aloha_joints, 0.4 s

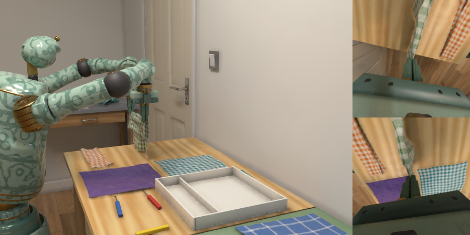R joints 129 26 -98 86 -108 114 -68, 574 -119 179, -1 0 -100, 100 0 -1, 2. L joints 130 21 -100 83 -105 111 -66, 575 92 179, 0 0 -100, -100 0 0, 2. Torso joints 166. Base. Camera 96 -1594 521, 38 90 -21, 92 -39 -1
[2.264, 0.373, -1.744, 1.449, -1.835, 1.939, -1.149, 0.02, 2.246, 0.448, -1.715, 1.493, -1.887, 1.981, -1.191, 0.02, 0.166, 0.000, 0.000, 0.000]

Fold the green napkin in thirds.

[2.253, 0.360, -1.753, 1.413, -1.839, 1.932, -1.171, 0.04, 2.236, 0.434, -1.724, 1.458, -1.890, 1.974, -1.211, 0.03, 0.166, 0.000, 0.000, 0.000]
